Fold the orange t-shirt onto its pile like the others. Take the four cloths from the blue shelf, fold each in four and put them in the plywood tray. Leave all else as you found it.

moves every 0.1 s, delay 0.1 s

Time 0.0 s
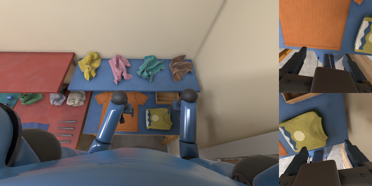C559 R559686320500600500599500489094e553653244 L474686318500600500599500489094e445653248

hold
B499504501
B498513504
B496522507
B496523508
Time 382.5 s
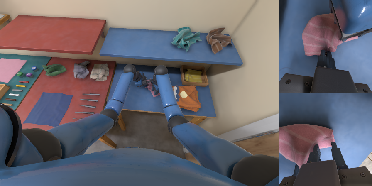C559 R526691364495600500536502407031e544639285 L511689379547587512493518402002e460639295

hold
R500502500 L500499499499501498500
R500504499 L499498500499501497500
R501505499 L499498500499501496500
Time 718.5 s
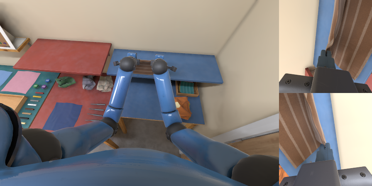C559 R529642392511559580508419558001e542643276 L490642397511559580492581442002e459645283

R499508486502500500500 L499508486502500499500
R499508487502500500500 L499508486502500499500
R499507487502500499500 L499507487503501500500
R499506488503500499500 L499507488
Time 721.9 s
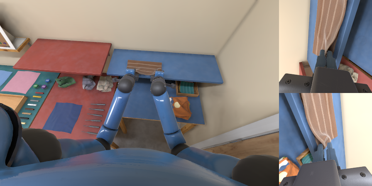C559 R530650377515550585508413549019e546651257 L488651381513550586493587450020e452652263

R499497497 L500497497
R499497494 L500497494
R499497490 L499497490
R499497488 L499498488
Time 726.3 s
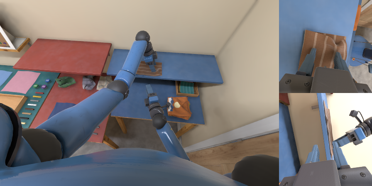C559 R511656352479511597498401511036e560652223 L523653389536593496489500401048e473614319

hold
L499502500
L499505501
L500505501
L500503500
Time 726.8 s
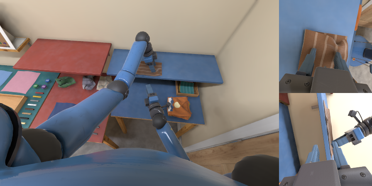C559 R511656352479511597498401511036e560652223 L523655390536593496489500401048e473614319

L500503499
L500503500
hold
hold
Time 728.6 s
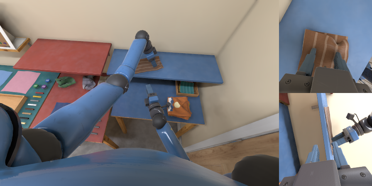C559 R511656352479511597498401511036e560652224 L524655404538592511528500404048e474606324

L496503514501488499500
L495503513501489499500
L494503512500489499500
L493503510500488499500
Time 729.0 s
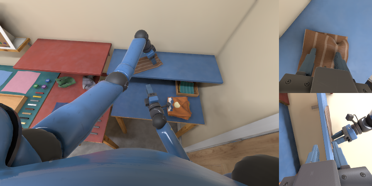C559 R511656352479511597498401511036e560652224 L522655410537591518544500410048e473605325

L492502508501488499500
L492503507501487500500
L491503506500487500500
L490503505499487500500
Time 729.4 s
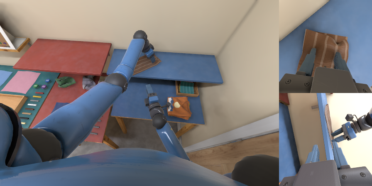C559 R511656352479511597498401511036e560652224 L520655413535590525558500418048e472607324

L488502505500487500500
L488503505500487500500
L487503504500487501500
L487503504500487501500
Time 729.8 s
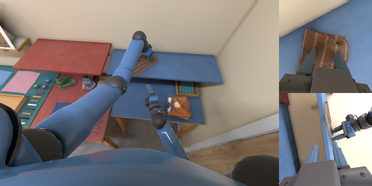C559 R511656352479511597498401511036e560652224 L515655415529590532574500433048e471611322

L488503504499488500500
L488503504499488500500
L487503504499488501500
L487504504499488501500
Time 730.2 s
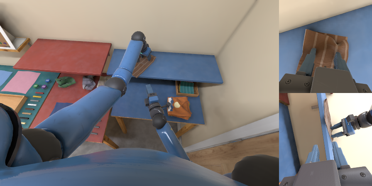C559 R511656352479511597498401511036e560652224 L511655417524590535584499445048e471612322

L487503504499488500500
L487503503499488500500
L487503503499489501500
L487504502499489501500
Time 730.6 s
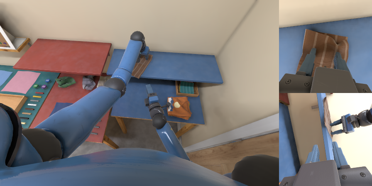C559 R511656352479511597498401511036e560652224 L505655419516591538593499463048e470612321

L488504501499489501500
L488504501499491500500
L488504501499492500500
L488504500499493501500
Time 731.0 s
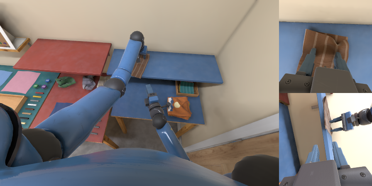C559 R511656352479511597498401511036e559652224 L500655420510591540597499477048e469613321

L488504500499493501500
L488504500499493500500
L489504500499493500500
L489505500499493500500
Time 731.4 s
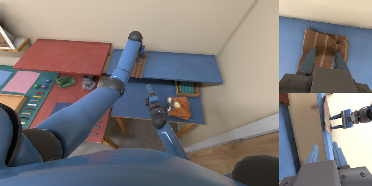C559 R511656352479511597498401511036e560652224 L496655420506591540599499487048e468613321

L491505500499494501500
L494505499499497501503
hold
hold
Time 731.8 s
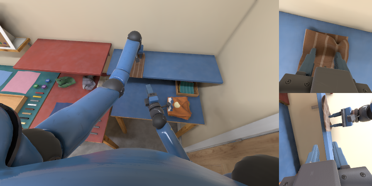C559 R511656352479511597498401511036e559652224 L493655420503592540600500493048e468613321

hold
hold
L499504500499500500497
hold
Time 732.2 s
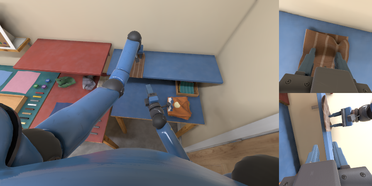C559 R511656352479511597498401511036e560652224 L493655420503592540600500493051e468613321

hold
R490499509500501500500 L499504499499500500496
R481499518500502500504 L499505497
R479499521 L499505497500500500503
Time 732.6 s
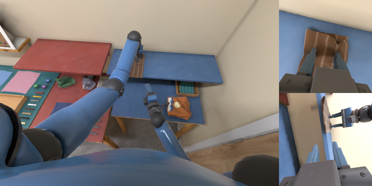C559 R508655355480511597498401510036e559652226 L493655420503592539600500493047e468613321

R482500519500501500506
R485500517500502500500 L499505497
R490500516500502500505
R493499516
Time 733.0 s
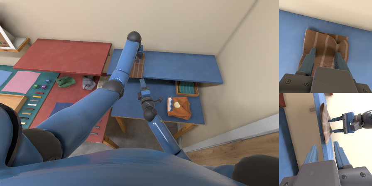C559 R501655363483510598498401510042e554653236 L493655419503591540600500493050e468615320

R496500516
R497500516
R498500515
R499500512
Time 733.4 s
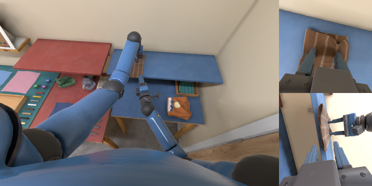C559 R499655371483510598498401510041e549653244 L493655419503591540600500493050e468615320

R499500508
hold
R500500501
R500500500500500500486
hold
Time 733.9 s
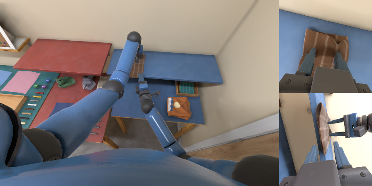C559 R499655373483510598498401510041e548653246 L493655419503591540600500493050e468615320

hold
hold
hold
hold
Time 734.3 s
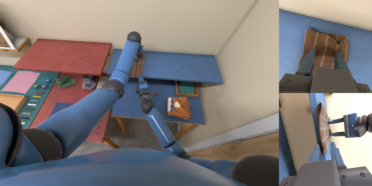C559 R499655373483510598498401510027e548653246 L493655419503591540600500493050e468615320

R500500501500500500486
hold
hold
R500500500
R500500500500500500487
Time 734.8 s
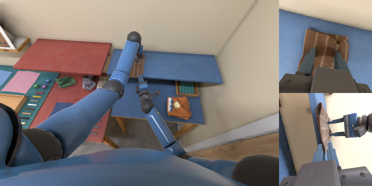C559 R499655373483510598498401510013e548653246 L493655419503591540600500493050e468615320

hold
hold
hold
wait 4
L497496497500503501497
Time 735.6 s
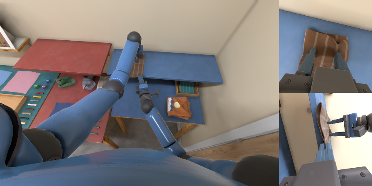C559 R499655373483510598498401510002e548653246 L493655419503591540600500493050e468615320

L494486495501507502500
L492476498505510503500
L490472499509512503500
L488474498511512503500
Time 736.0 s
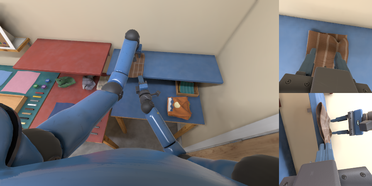C559 R499655373483510598498401510002e548653245 L491649417504590543599503484047e466617318

L485476497512512503500
L483479495512511504500
L482482492512511504500
L480485488513511505500
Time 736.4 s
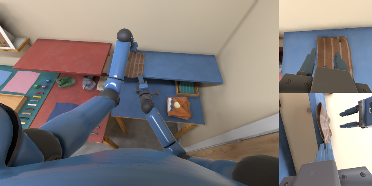C559 R499655373483510598498401510002e548653245 L483637416510580559593514465047e460627311

L479487484513510506497
L479490480512510506500
L480493476511510507500
L482497474511510508500
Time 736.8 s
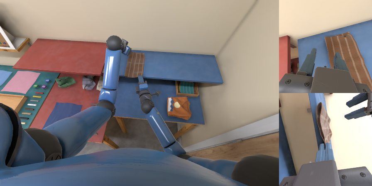C559 R499655373483510598498401510002e548653245 L474632408514569571584530455047e454638299

L484502472510511509500
L488507471509511509500
L492512471508511510500
L496518472506512510500
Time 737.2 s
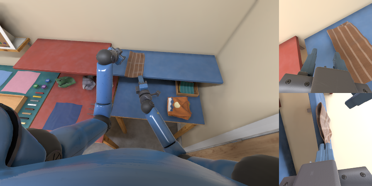C559 R499655373483510598498401510002e548653245 L468633397517560578573546449044e450645287

L500523473504513510500
L504528473503513511500
L506532473504512511500
L506532473506512510500
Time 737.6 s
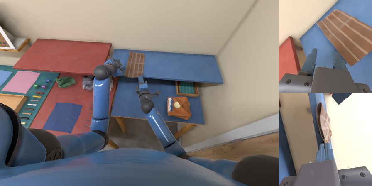C559 R499655373483510598498401510002e548653245 L468645383523558578550562440044e447652266

L504530473508511510500
L503524474510509509500
L503517476512508508500
L502510479513507508500
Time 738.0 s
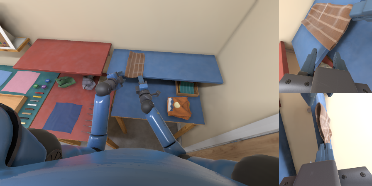C559 R499655373483510598498401510002e548653245 L470656372527552581533574441044e446653250

L501504483514506508500
L501497488515505508500
L500492492515503508500
L499487496515502507500
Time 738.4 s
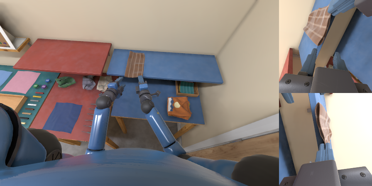C559 R499655373483510598498401510002e548653245 L470657364530535589516590459044e444652233

L499484499515502507500
L503490500515502507500
L507499501515502508500
L507509501511501507500
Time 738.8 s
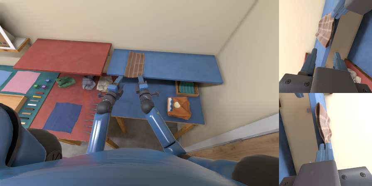C559 R499655373483510598498401510002e548653245 L471652364530520594506597478044e443651230

L506514501507501505500
L504510500504501503500
hold
hold
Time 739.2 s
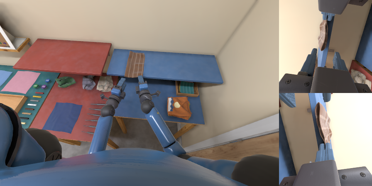C559 R499655373483510598498401510002e548653245 L473657364530510595497599490044e442651229

L500500500
hold
hold
L504498511500499500496
L508497521500499500494
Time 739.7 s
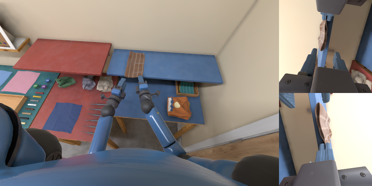C559 R499655373483510598498401510002e548653246 L474656366529510595497600490044e443651232

L508498522
L506498518499499500500
L504498512
L502499507500499500500
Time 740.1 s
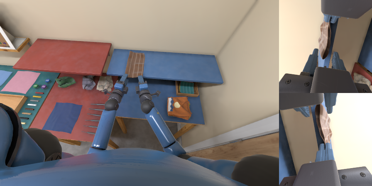C559 R499655373483510598498401510002e548653245 L477656374528511595497599490038e444653239

L501499502
hold
hold
L500500500500500500492
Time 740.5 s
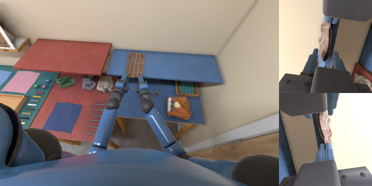C559 R499655373483510598498401510002e548653245 L477655375528510596497599490038e444653241

hold
hold
hold
hold
hold
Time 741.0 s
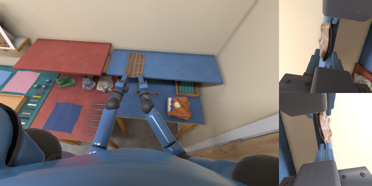C559 R499655373483510598498401510002e548653245 L477655375528510596497599490030e444653240

L500500500500500500490
hold
L500499500500500500490
hold
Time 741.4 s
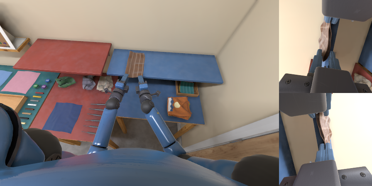C559 R499655373483510598498401510002e548653245 L477656375528510596497599490020e444653241

hold
hold
L500500500500500500495
L500499500500500500495
